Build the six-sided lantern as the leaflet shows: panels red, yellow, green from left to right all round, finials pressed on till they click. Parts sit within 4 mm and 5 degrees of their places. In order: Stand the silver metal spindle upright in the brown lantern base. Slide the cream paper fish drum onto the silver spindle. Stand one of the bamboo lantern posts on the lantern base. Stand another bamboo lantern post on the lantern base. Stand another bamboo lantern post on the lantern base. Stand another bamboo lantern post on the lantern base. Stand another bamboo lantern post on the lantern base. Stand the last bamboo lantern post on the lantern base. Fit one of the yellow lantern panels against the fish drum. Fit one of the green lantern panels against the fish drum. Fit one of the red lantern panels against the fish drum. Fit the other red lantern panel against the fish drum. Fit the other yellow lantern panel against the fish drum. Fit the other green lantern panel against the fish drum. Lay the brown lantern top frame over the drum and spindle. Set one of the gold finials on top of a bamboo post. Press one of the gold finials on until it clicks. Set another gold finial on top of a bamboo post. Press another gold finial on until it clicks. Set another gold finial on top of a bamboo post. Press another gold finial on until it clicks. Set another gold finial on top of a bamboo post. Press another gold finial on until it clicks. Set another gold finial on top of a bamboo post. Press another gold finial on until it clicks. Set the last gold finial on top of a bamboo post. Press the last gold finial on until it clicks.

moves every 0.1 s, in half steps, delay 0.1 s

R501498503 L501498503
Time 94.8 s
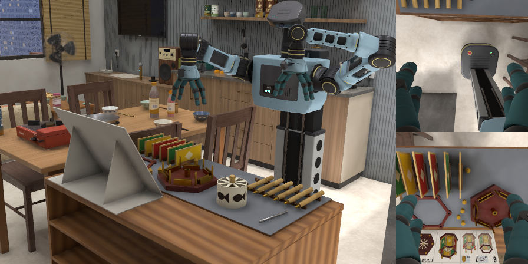C515 R494580674500600500573500432112t519434631i519566631m481566631r481434631e501537749 L590570653500600500427500568112t519566631i519434631m481434631r481566631e665530645

hold
hold
L501500503
R501500503
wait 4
Rt500501500i500499500m500499500r500501500 Lt500499500i500501500m500501500r500499500
R499498502t500512500i500488500m500488500r500512500 L499498502t500488500i500512500m500512500r500488500
R498498499 L498498499
Rt500511500i500489500m500489500r500511500 Lt500489500i500511500m500511500r500489500
Rt500511499i500490499m500490499r500510499 Lt500489500i500511500m500511500r500489500
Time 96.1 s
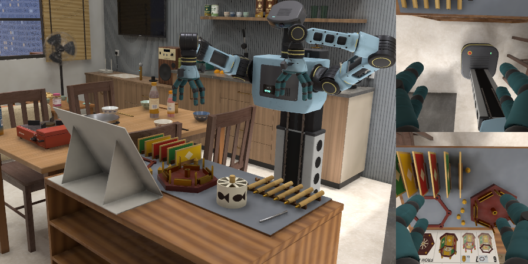C515 R494580673500600500573500432094t519445631i519556632m481556632r481444632e502537749 L590570653500600500427500568095t519555631i519444631m481444631r481556631e665529645

Rt500511500i500489500m500489500r500511500 L499500502t500489497i500511499m500511499r500489499
Rt500511500i500489500m500489500r500511500 Lt500489493i500511495m500511495r500489495
Rt500512500i500489500m500489500r500511500 Lt500486485i500511488m500511488r500489488
Rt500512500i500489500m500489500r500511500 Lt500485483i500517482m500517482r500483482
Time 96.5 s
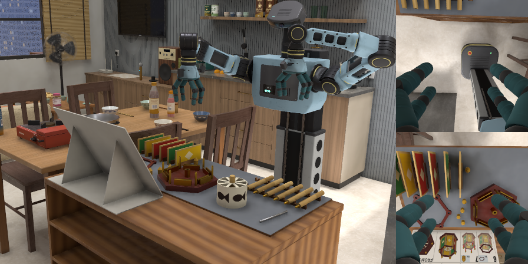C515 R493580673500600500573500432070t519458631i519544631m481544631r481456631e502537749 L590570653500600500427500568069t519541627i519457629m481457629r481544629e665529645

Rt500512500i500489500m500489500r500511500 Lt500488487i500514485m500514485r500486485
Rt500512500i500488500m500488500r500512500 Lt500491491i500511488m500511488r500489488
R502498505t500512500i500488500m500488500r500512500 L502498505t500491496i500509493m500508493r500491493
Rt500505500i500488500m500488500r500512500 Lt500490498i500508496m500508496r500492496
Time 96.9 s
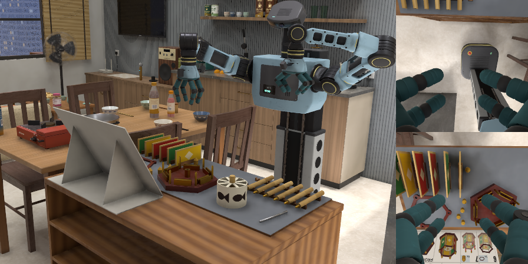C515 R493580673500600500573500432042t519473631i519531632m481531632r481469632e502537749 L590570653500600500427500568037t519526610i519473612m481473612r481527612e665529645

Rt500505500i500494500m500494500r500506500 Lt500496499i500509498m500509498r500491498
Ri500494500m500494500r500506500 Lt500497499i500504499m500506499r500496499
Rt500506499i500494498m500494498r500506498 Lt500496498i500506497m500503497r500494497
Rt500501499i500498499m500498499r500502499 Lt500497500i500503500m500503500r500496500
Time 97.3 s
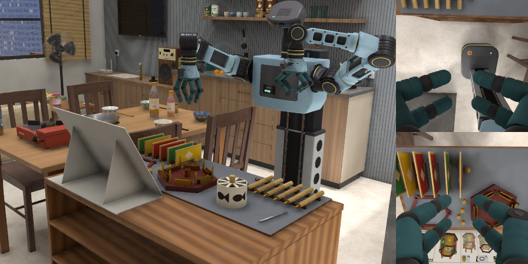C515 R494580674500600500573500432026t519479631i519522632m481522632r481478632e502537749 L590570653500600500427500568022t519519609i519481609m481481609r481519609e665529645

Ri500499500m500499500r500501500 Lt500498499i500505498m500505498r500495498
R500500504t500498501 Lt500499500i500502500m500502500r500499500 B503501500
Rt500499501 Lt500496498i500506497m500506497r500495497 B510505500
Lt500500501i500499501m500500501r500501501 B520511499
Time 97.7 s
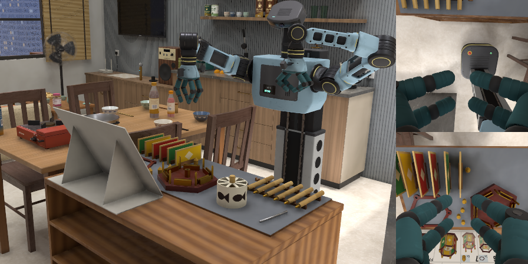C515 R493580673500600500573500432024t519480631i519520631m481520631r481480631e501537749 L590570653500600500427500568015t519516608i519485608m481484608r481515608e665529644

B531516499
B540520499
B546523499
B549525498
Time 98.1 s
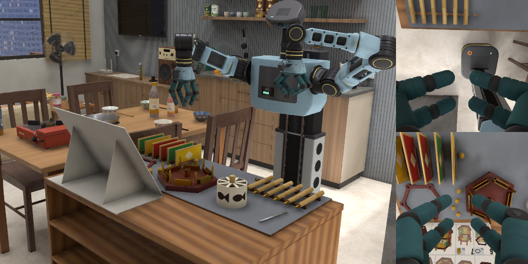C515 R488580658500600500573500431024t519480631i519520631m481520631r481480631e498537736 L585570637500600500427500568015t519516609i519484609m481485609r481516609e660529631

B550525498
B549524498
B545522499
B538519499
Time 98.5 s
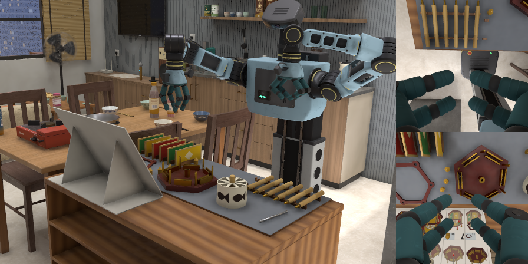C515 R481580635500600500572500431024t519480631i519520631m481520631r481480631e491537714 L578570613500600500427500569016t519516609i519484609m481485609r481516609e653529608

B529515499
B519510499
B508505500
hold
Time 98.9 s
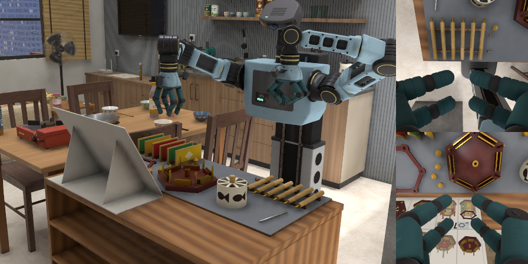C515 R477580623500600500572500431024t519480631i519520631m481520631r481480631e486537700 L574570601500600501427500569016t519516609i519484609m481485609r481516609e649529593

hold
hold
hold
hold
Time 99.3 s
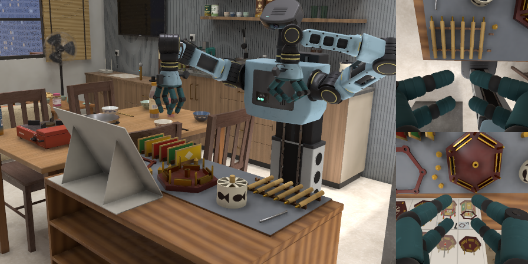C515 R478580624500600500572500431024t519480631i519520631m481520631r481480631e486537699 L574570602500600500427500569016t519516609i519484609m481485609r481516609e649529593

hold
hold
hold
hold
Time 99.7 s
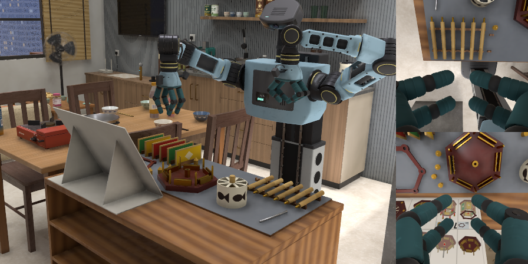C515 R478580624500600500572500431024t519480631i519520631m481520631r481480631e486537699 L574570602500600500427500569016t519516609i519484609m481485609r481516609e649529593

hold
hold
hold
hold
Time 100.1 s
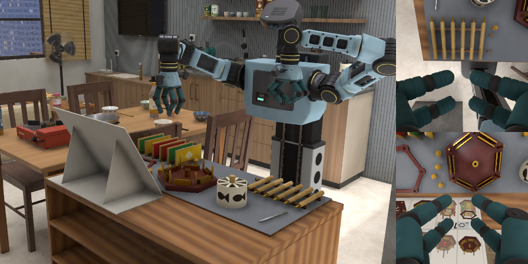C515 R478580623500600500572500431024t519480631i519520631m481520631r481480631e486537699 L574570602500600500427500569016t519516609i519484609m481485609r481516609e649529593

R504498502498500499500
R511500496492496494500
R522502487483494485500e492504512
R539502477475490474500e489504517
R553498466463488463500e485504526
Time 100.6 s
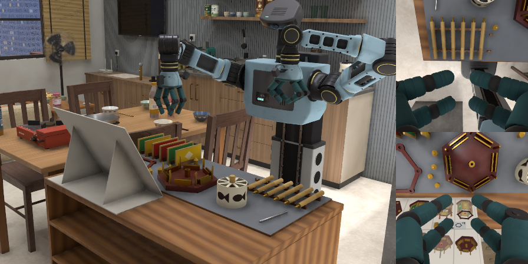C515 R479580622503600496573495432024t519480631i519520631m481520631r481480631e486537700 L574570602500600500427500569016t519516609i519484609m481485609r481516609e649529593

R570486459452488453500e479506537
R582468454440492445500e475510550
R587444452431498436500e472512555
R583416452423506427500e471516566
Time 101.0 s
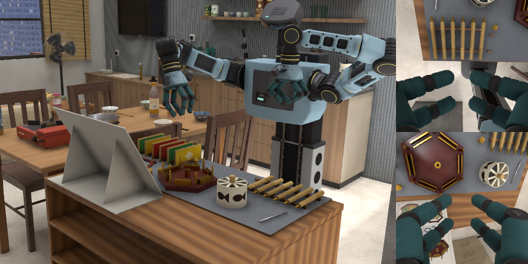C515 R490579615527592473572462442024t519480631i519520631m481520631r481480631e483538706 L574570602500600500427500569016t519516609i519484609m481485609r481516609e649529593

R567386456417518420500e471520575
R539364464417534415500e472524582
R498352477422552411500e474528590
R450358493433570407500e479532595
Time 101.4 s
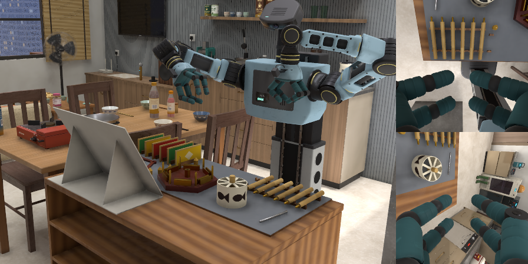C515 R504561605555553436542416467024t519480631i519520631m481520631r481480631e478540717 L574570602500600500427500569016t519516609i519484609m481485609r481516609e649529593

R400384512447586406500e484534597
R361432535467598407500e490540600
R338496559492606409500e496542601
R338566586519606409500e502546598
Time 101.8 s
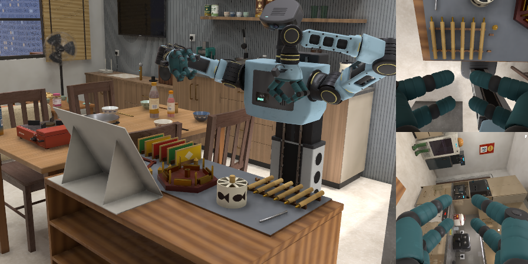C515 R491539605531500405483402494024t519480631i519520631m481520631r481480631e476544734 L574570602500600500427500569016t519516609i519484609m481485609r481516609e649529593

R356626606543602405500e508540589
R386662615562596395500e509528565
R420666610568588380500e507508530
R450646598564586369500e502488501
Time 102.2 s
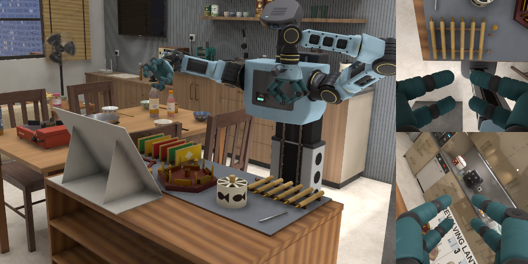C515 R464554620475516404433426505024t519480631i519520631m481520631r481480631e477551749 L574570602500600500427500569016t519516609i519484609m481485609r481516609e649529593

R475618602561586372500e500478487
R491590628561580389500
R499566665565564416500
R505550693565542443500
